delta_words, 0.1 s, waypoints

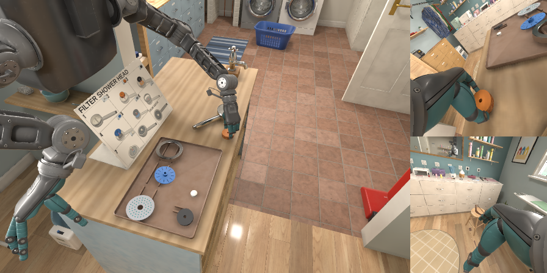R -321 517 231, 21 92 -35, -79 -5 -61, 96, tips 15 -12 123, 21 106 124, 4 106 125, -13 107 122. L 107 762 823, 1 100 -2, -23 2 97, 35, tips 15 -11 125, 15 -77 125, 7 -44 74, -10 -40 66. Base. Camera 784, 0 69 72, 100 0 0

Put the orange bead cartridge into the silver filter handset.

R right 0 L up 1 cw 1 close 1t500501500i499499500m500500500r500500500 B500499500
